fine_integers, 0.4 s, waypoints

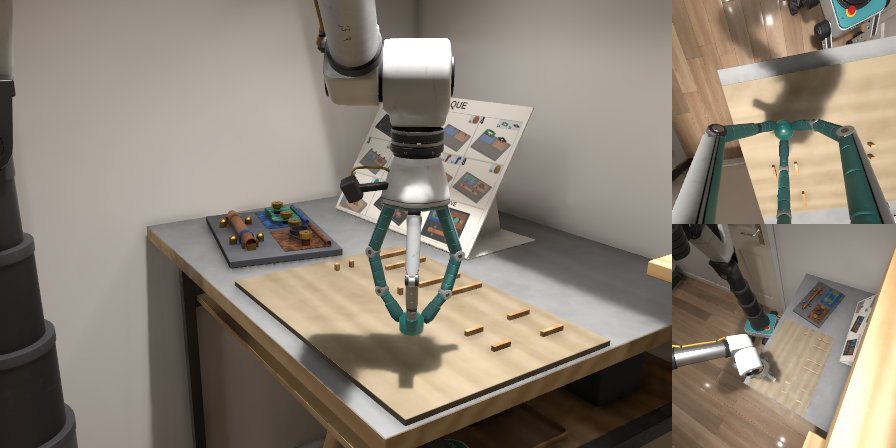R 312 -502 65, 0 0 -100, 82 57 0, 25, tips 0 -19 198, 16 10 199, -16 9 198. Base. Camera -274 -927 406, 70 66 -29, 69 -73 -1
31234,-50174,6544,14564,27788,-4,2498,0,-1937,19845,1626,1005,19870,-1575,907,19846,0,0,0

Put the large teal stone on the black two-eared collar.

39407,-34308,7750,14802,27699,-16,990,0,-941,19584,321,153,19431,-335,157,19434,5,-1,-2
